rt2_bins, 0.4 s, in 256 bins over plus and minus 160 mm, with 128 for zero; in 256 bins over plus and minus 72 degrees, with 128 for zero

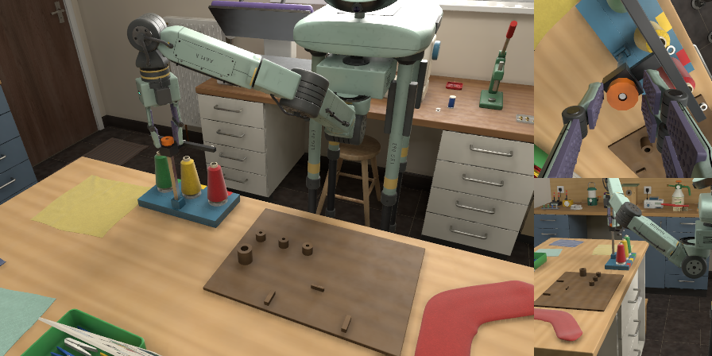R 664 -324 1127, 0 0 -100, -80 60 0, 38. Base. Camera 1388 294 1576, -76 -37 -53, -42 91 -3

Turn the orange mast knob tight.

0 128 128 128 128 128 208 174 128 128 128
